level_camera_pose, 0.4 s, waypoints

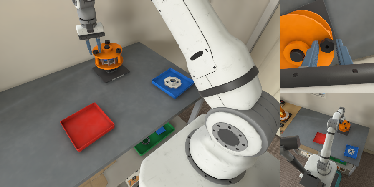R -217 389 666, 0 100 0, -92 0 -39, 32. Base. Camera 541, 0 72 70, 100 0 0
R446597417500600500408500461032 B500500500

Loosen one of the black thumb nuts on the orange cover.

R446597417500600500413500550032
